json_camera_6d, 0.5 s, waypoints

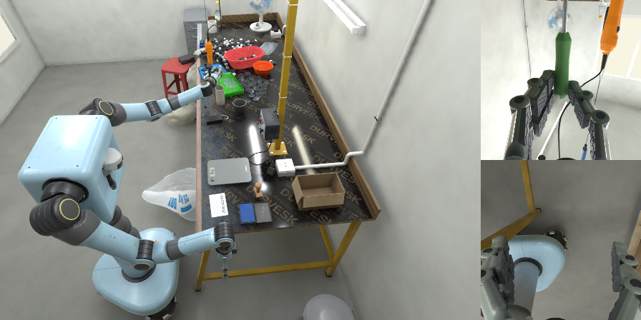R -66 422 1173, -4 69 72, 10 72 -68, 104. L -136 -552 1724, 24 -71 67, -97 -17 17, 15. Camera 1871, -1 -69 -73
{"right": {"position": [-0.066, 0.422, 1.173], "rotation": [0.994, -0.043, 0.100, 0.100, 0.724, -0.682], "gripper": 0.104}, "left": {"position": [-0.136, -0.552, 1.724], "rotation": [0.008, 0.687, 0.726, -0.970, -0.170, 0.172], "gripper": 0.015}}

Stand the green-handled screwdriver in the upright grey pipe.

{"right": {"position": [-0.066, 0.422, 1.173], "rotation": [0.994, -0.043, 0.100, 0.100, 0.724, -0.682], "gripper": 0.104}, "left": {"position": [-0.133, -0.503, 1.787], "rotation": [0.008, 0.687, 0.726, -0.970, -0.171, 0.172], "gripper": 0.000}}
